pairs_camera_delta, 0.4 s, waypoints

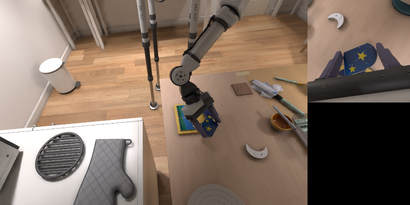R 211 90 580, 55 82 17, -73 57 -38, 75. Base. Camera 603, -9 -62 -78

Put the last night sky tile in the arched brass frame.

position x=-16 y=-48 z=+44 rotation rx=-2.6 ry=-18.1 rz=-23.1 grip=-10 | base forward=+0 left=+0 turn_left=+0.0
